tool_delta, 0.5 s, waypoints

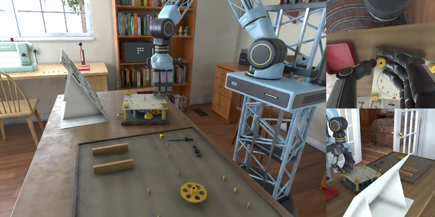R -5 296 959, 0 100 0, 17 0 -98, 22, tips 0 -22 175, 30 17 177, 0 23 179, -30 17 177. Base. Camera 396, 1 38 93, 100 -2 0

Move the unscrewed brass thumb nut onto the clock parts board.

R501501489500500500486t500505498i500501500m500494498r500500500 B500500500
